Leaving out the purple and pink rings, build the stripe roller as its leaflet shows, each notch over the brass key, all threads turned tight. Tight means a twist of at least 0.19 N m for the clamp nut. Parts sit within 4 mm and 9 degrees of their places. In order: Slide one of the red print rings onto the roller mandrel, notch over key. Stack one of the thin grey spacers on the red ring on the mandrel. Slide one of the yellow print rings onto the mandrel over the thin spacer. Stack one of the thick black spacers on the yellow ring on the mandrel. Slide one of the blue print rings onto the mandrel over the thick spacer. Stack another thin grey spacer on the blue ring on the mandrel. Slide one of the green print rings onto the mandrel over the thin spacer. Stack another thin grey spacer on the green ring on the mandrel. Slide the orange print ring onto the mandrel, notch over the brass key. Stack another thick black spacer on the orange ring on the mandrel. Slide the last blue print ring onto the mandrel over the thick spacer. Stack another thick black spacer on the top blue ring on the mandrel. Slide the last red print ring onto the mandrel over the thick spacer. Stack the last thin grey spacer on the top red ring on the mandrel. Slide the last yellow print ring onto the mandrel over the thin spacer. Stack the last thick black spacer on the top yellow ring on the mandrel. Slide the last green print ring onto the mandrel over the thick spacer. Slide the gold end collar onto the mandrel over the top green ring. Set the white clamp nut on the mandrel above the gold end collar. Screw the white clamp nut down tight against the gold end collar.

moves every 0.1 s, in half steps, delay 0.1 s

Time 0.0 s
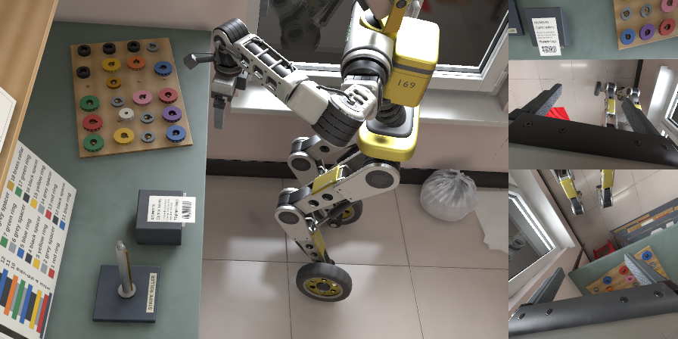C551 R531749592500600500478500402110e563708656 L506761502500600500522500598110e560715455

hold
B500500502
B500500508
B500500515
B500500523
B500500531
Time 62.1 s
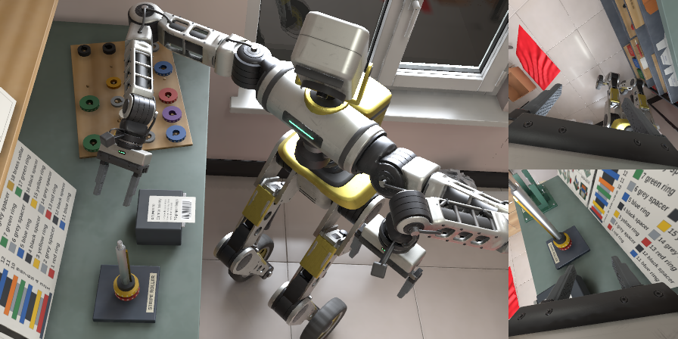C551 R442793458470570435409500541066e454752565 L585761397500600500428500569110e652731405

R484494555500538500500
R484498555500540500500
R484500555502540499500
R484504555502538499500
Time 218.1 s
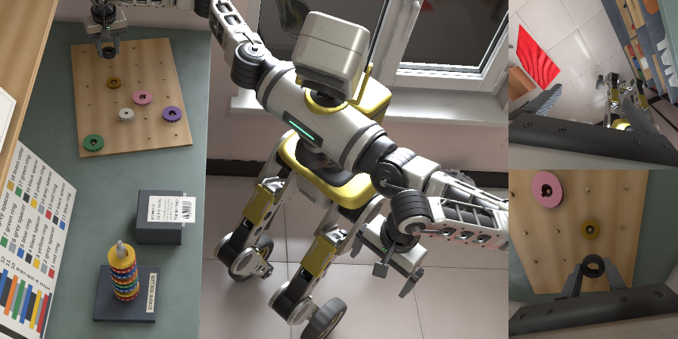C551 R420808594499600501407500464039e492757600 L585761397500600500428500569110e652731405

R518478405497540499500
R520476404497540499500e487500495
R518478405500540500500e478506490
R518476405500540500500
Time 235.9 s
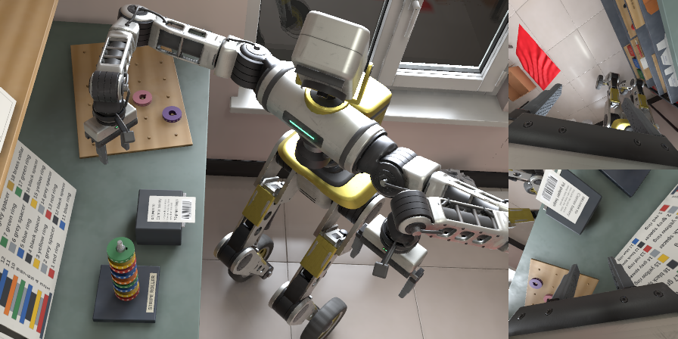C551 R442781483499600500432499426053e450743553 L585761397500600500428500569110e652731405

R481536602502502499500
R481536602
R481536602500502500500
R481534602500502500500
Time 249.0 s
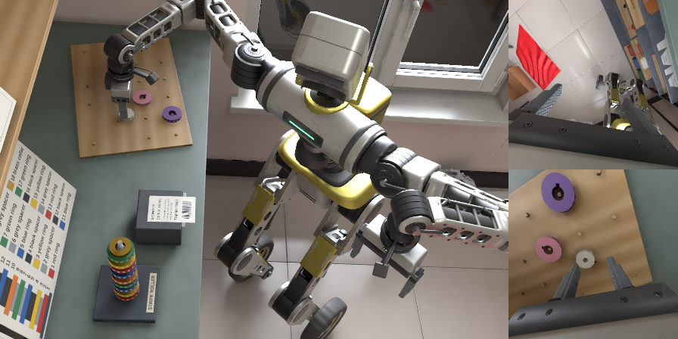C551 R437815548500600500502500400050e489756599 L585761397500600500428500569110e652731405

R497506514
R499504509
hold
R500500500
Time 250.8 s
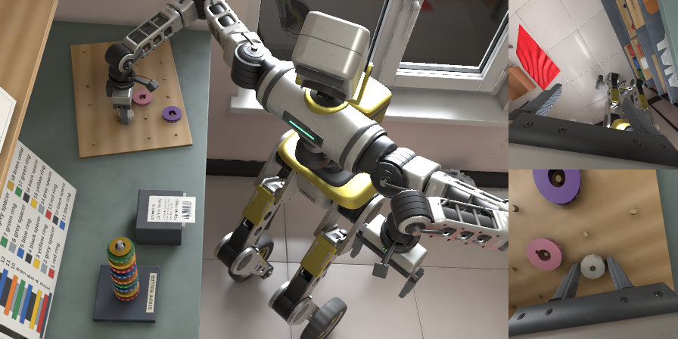C551 R437826551500600500502500400041e489757599 L585761397500600500428500569110e652731405

R500500500500500500490
R500500500500500500490
R500500500500500500490
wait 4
R501474497
R502448488500498500500
R504432463500494500500
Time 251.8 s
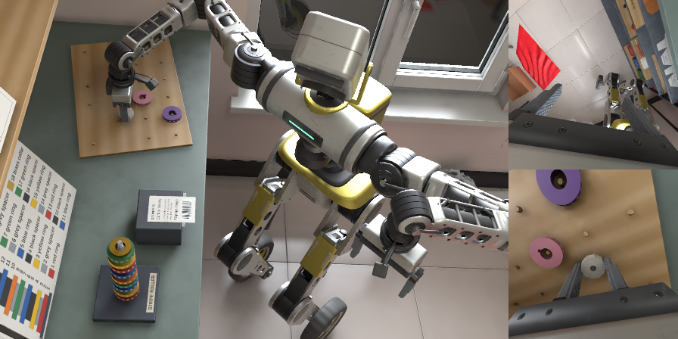C551 R437822550500600500502500400041e489757599 L585761397500600500428500569110e652731405

R507430436500488500500
R510438413500484500500
R514448400500482500500
R514456396500482500500
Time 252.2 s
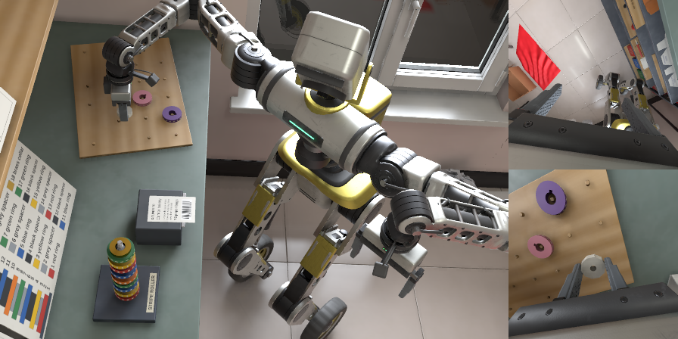C551 R439807533500600500513500401041e479755593 L585761397500600500428500569110e652731405

R514458396499480498500
R512458397499480498500
R512458397498482501500
R512458397498482501500
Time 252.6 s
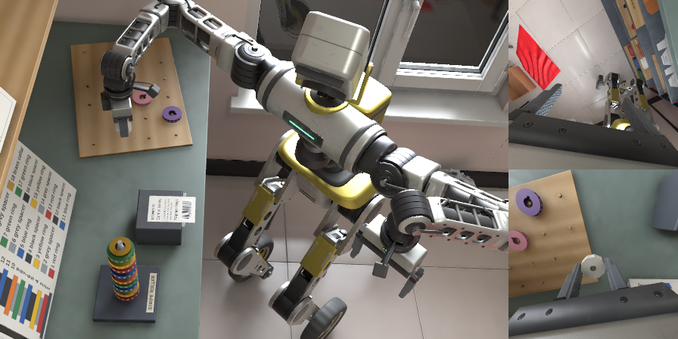C551 R442799514500600500526500403041e467752583 L585761397500600500428500569110e652731405

R515458398500480500500
R512458397500480500500e448470409
R512458397500482500500
R512458397500482500500
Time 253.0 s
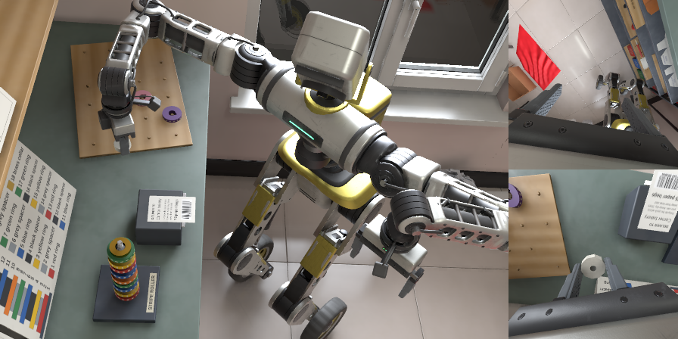C551 R445790492500600500539500408041e454748565 L585761397500600500428500569110e652731405

R514460396498482501500
R514458396498480501500
R512458397498480501500
R512458397500482500500e499466396
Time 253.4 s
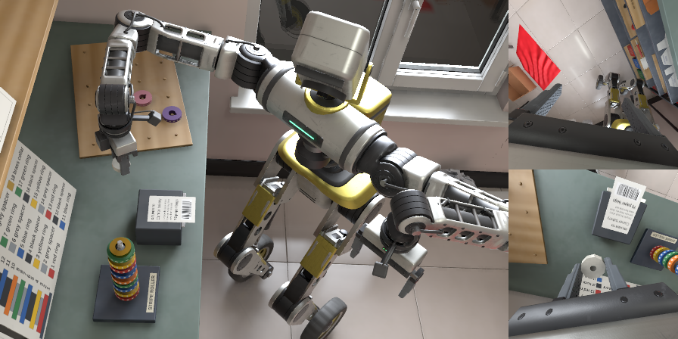C551 R448780467500600500553500415041e447740537 L585761397500600500428500569110e652731405

R514458396500482500500
R514458396498480501500
R515458398498480501500
R512460397498482501500
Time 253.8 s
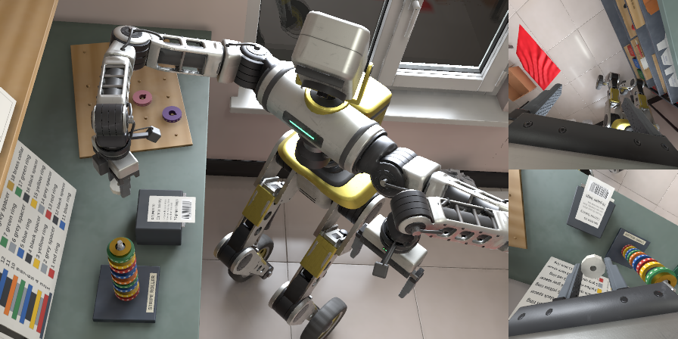C551 R451772447500600500563500422041e449735520 L585761397500600500428500569110e652731405

R512464397498482501500
R513474399500484500500
R512482406500486500500
R508494423498490501500
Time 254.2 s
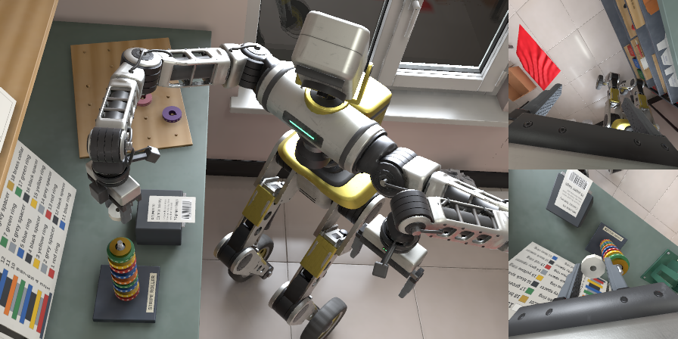C551 R454766426501600501572500431041e458731497 L585761397500600500428500569110e652731405

R506502443499494503500
R503506462499496503500
R502506475
R500504485
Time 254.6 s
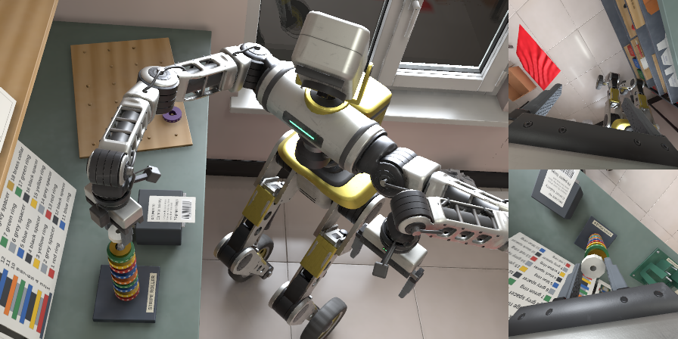C551 R455766414500600500575500434041e468730483 L585761397500600500428500569110e652731405

R499502492
R500500496
hold
R500500500
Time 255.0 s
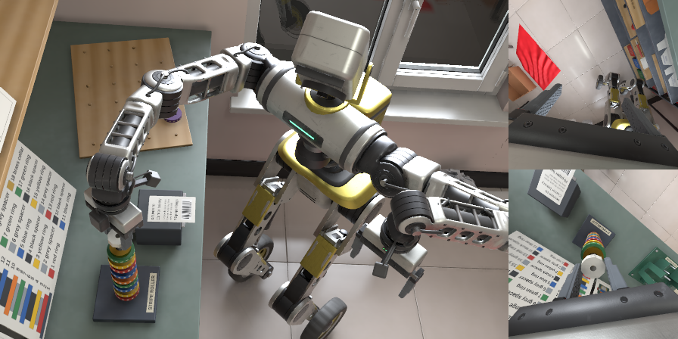C551 R455766413500600500575500434041e471730481 L585761397500600500428500569110e652731405

hold
R500502500
R501510502
R501516502499498498500
R501518502
R502516499
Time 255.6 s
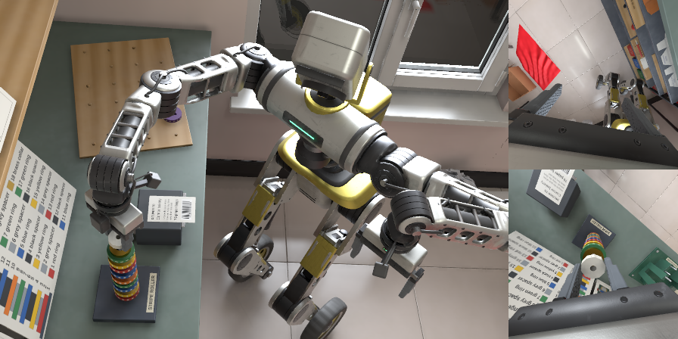C551 R455768413500600500576500435041e469731481 L585761397500600500428500569110e652731405

R500514500
R500510500
R500506500
hold
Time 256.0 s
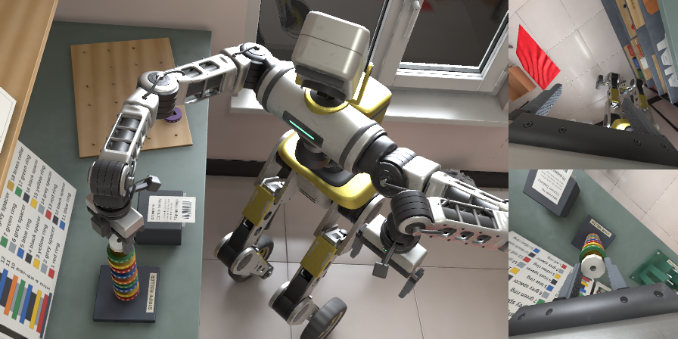C551 R456771413500600500576500435041e468733482 L585761397500600500428500569110e652731405

hold
R500504500500538500500
R500504500500576500500
R500504500500600500500
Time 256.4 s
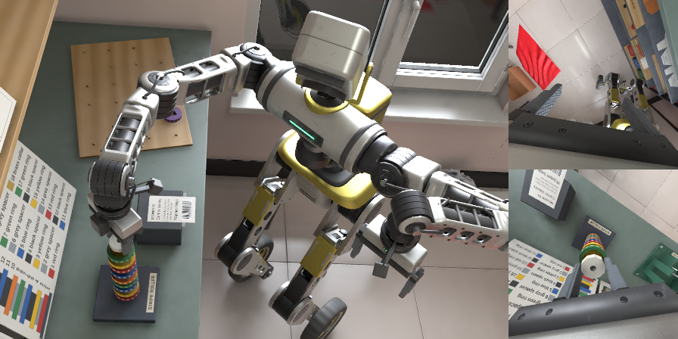C551 R456771413500600500563499423041e468733482 L585761397500600500428500569110e652731405

R500504500500610500500
R500504500500614500500
R500504500502614499500
R500502500502614499500
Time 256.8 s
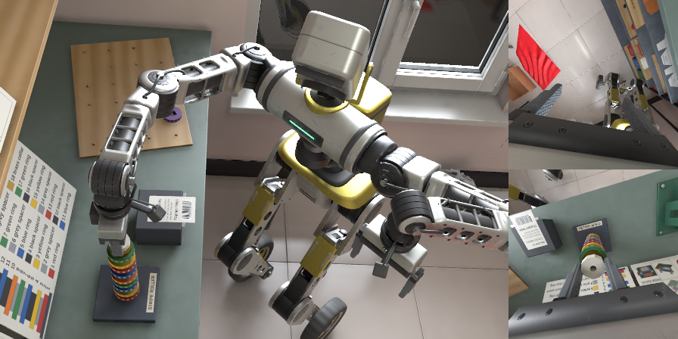C551 R456771413500600500490500401041e468732482 L585761397500600500428500569110e652731405

R500502500500616500500
R500502500500616500500
R500502500502614499500
R500502500499614498500e502492499
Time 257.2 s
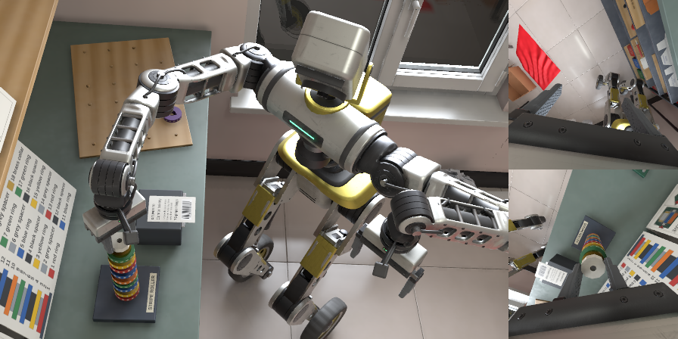C551 R456771413500600500419500441041e468732482 L585761397500600500428500569110e652731405

R500502500499614498500
R500502500501614497500
R500502500501614497500
R500502500501614497500
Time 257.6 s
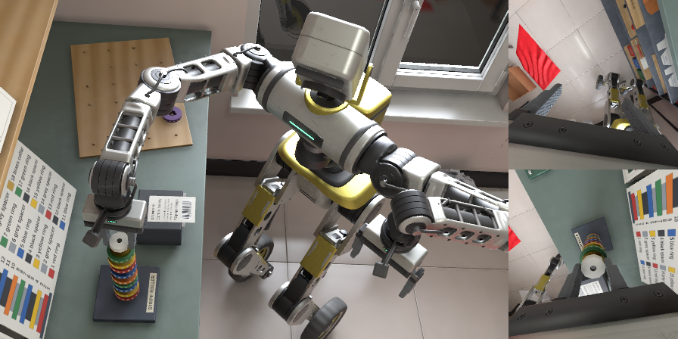C551 R456771413500600500402500520041e469731483 L585761397500600500428500569110e652731405

R500502500501614497500
R499502498499614498500
R499502498499614498500
R499502498499614498500
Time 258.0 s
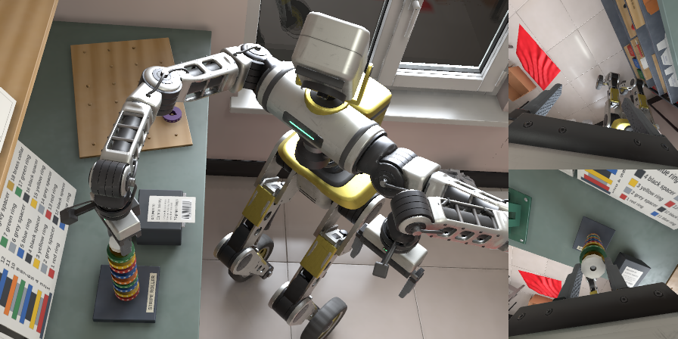C551 R456771413500600500458500591041e469730482 L585761397500600500428500569110e652731405

R499502498500614500500
R499502498500614500500
R499502498500614500500
R498502501500614500500
